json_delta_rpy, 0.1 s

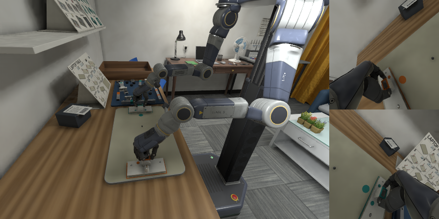R 555 -127 855, 1 -5 -100, 100 -1 1, 16, tips 16 25 124, 15 66 125, 6 45 63, -10 43 56, -22 42 51. L 551 280 856, 1 4 -100, -100 0 -1, 17, tips 16 -23 124, 16 -64 125, 6 -46 62, -10 -43 56, -22 -42 51. Base. Camera 571 674 1298, -18 -84 -51, -98 17 5

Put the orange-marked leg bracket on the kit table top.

{"right": {"position": {"x": -0.3, "y": -0.4, "z": -4.0}, "grip": 0.01, "thumb": {"thumb_x": 0.4, "thumb_y": -2.1, "thumb_z": 0.4}, "index": {"index_x": -0.3, "index_y": 1.7, "index_z": 1.1}}, "left": {"position": {"x": 0.0, "y": 0.1, "z": -3.6}, "grip": 0.02, "thumb": {"thumb_x": -1.3, "thumb_y": 2.1, "thumb_z": 0.6}, "index": {"index_x": -0.5, "index_y": -2.3, "index_z": 0.6}}}
